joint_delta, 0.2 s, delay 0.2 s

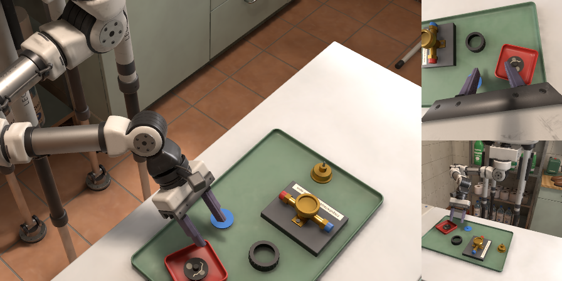R joints 93 84 -87 135 -114 67 38, 679 -130 70, 59 7 -80, 12 -99 1, 56. Torso joints 602. Camera 1067 -566 1010, -43 48 -76, 74 67 1

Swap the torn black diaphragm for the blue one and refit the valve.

R464494483556479510528501
